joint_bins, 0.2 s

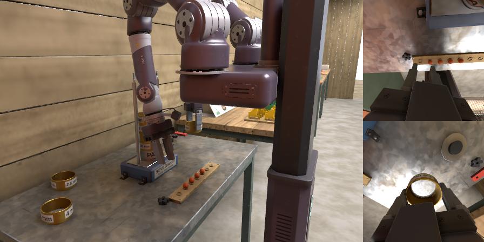R joints 23 54 23 107 1 -4 -78, 342 -309 875, 0 0 -100, 81 -58 0, 81. L joints -20 42 46 103 42 7 -37, 230 108 878, -29 2 -96, -24 -97 5, 32. Torso joints 852. Base. Camera -226 785 1210, 49 -84 -24, -87 -50 -2

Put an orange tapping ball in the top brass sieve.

104 108 134 151 129 119 151 187 119 139 146 106 152 133 137 87 128 128 128 128
